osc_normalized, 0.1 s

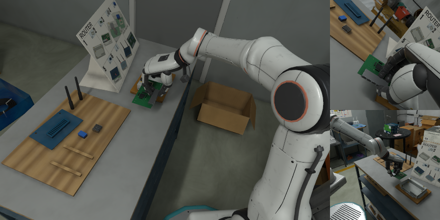R 275 -549 105, -3 -7 -100, 92 -40 0, 17, tips 21 47 176, 33 85 178, 9 85 177, -14 60 80, -31 60 72. Camera 360 102 726, -14 -66 -74, -99 8 11

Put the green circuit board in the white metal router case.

[-0.053, -0.136, -0.020, -0.011, -0.005, 0.003, 0.97, 0.000, 0.000, 0.000, 0.000, 0.000, 0.000, 0.000, 0.000, 0.000, 0.000, 0.000, 0.000, 0.000, 0.000, 0.000]
